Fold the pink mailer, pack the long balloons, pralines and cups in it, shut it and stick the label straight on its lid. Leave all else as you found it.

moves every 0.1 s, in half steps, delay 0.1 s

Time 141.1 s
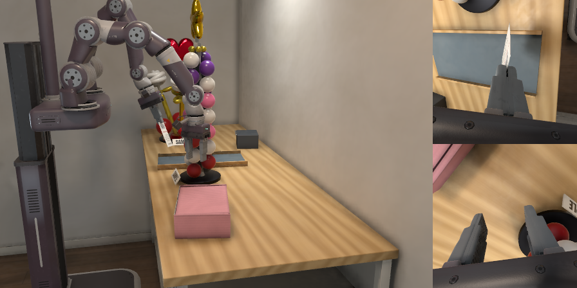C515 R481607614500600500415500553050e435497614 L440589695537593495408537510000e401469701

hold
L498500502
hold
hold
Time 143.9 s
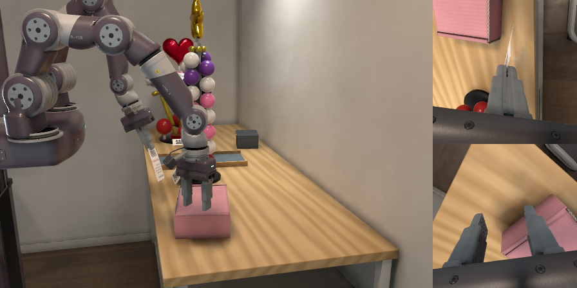C515 R487607505500600500415500553050e441496505 L446589587537593495408537510000e407469592

hold
hold
R506498522500504500460 L542502465496510481500
R513500537500508500460 L581506422493522462500
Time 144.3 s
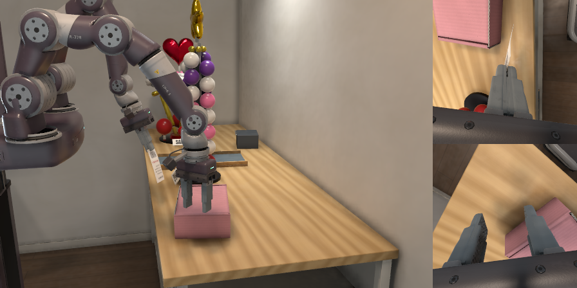C515 R487607503500600500415500553050e441496503 L446589585537593495408537510000e407469590

R518502542500508500460 L581508402493526462500
R518502544500508500486 L568508401493524464500
R515500546500510498500 L565510417491510464500
R515498548500510498500 L565514439491494462500
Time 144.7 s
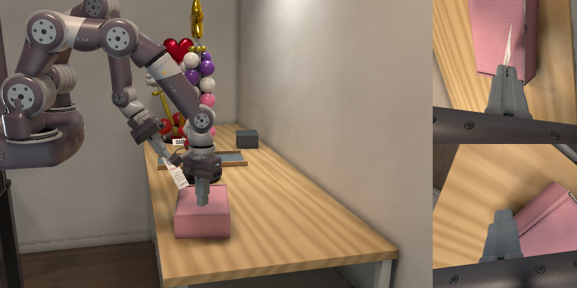C515 R490607512499600500419500558000e443499508 L463591566558580483424561522000e414478581

R515500548500508500500 L565518462494480460500
R517500546502508500500 L561520481496468458500
R517502546502508500500 L550524494500464459500
R515500546500508500500 L537526499502462460500
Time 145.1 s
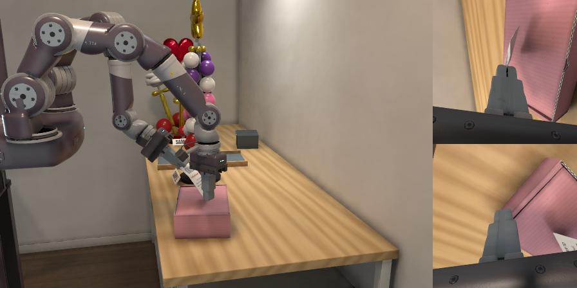C515 R494608522500600500423500564000e446501514 L478596557580559490442581510000e420494568

R515500546500510498500 L520530504504462458500
R515500548500510498500 L505534507507464463500
R508502555 L491546506505478476500
R502502560 L483558505502492490500
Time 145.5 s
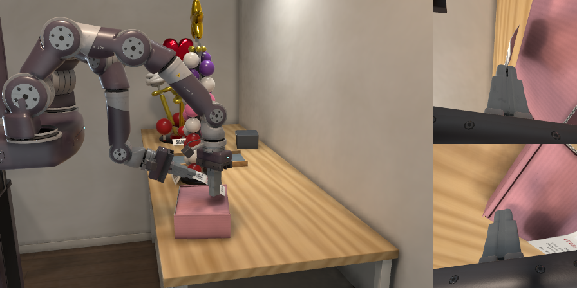C515 R498608532500600499428500569000e448505519 L484603557593534515465594500000e421515554

R500502563 L477558504
R499504567 L475550501
R499514569 L484528501
R495526566
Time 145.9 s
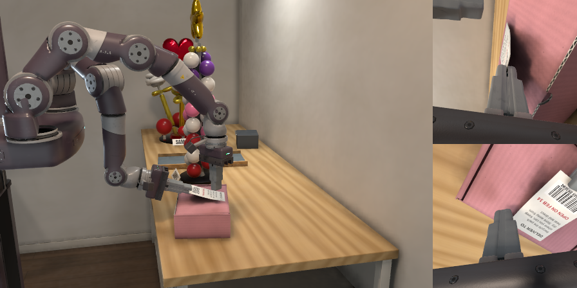C515 R499609546500600499428501570000e448508527 L480615557593530519469595500000e420529550

R495538554 L498500502
R497542536
R498536518
R499524506
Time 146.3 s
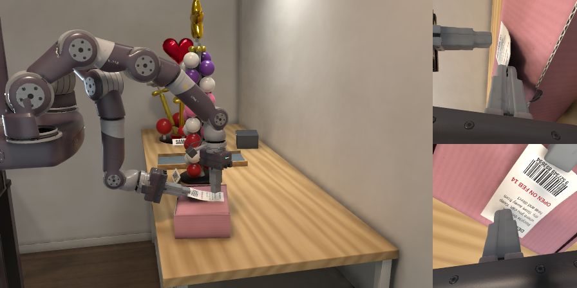C515 R498617558499600499428500570000e449517534 L479616557593530519469595500000e420531550

R498518500 L498498500
R498512500
hold
R498504500
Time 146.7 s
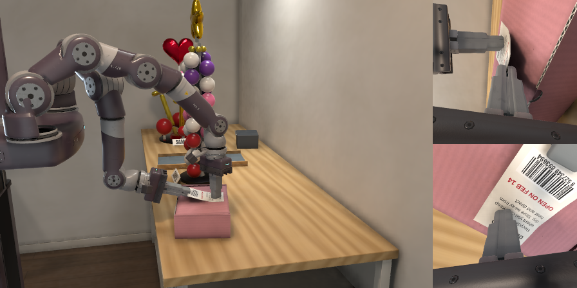C515 R498621558500600500428500569000e450520535 L479616557593530518469595500000e420530550

hold
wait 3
L500498500
hold
hold
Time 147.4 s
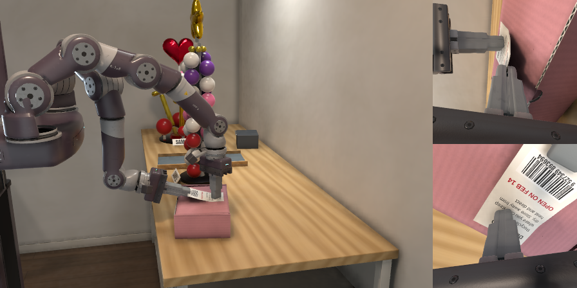C515 R498621558500600500428500569000e450520535 L479616557593530518469595499000e420531550

L500494500500500500514
L498490500
L487490502
L473494501
